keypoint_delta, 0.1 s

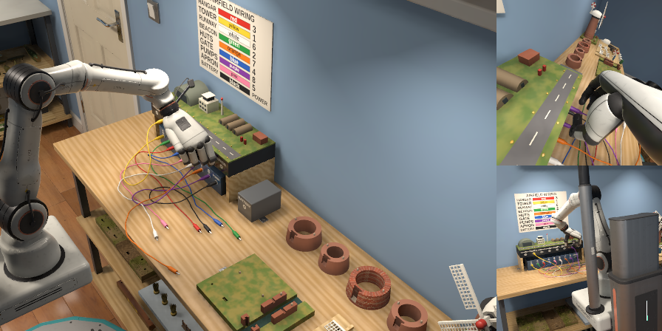R -139 1055 1485, 21 97 15, 58 0 -81, 13, tips 24 42 155, 24 92 157, 8 61 104, -14 58 91, -30 56 83. Base. Camera 1181, 0 59 81, 100 0 0

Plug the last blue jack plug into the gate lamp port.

R489480481504500500504500490t500499500i499501500m500500500r500500502l501500501
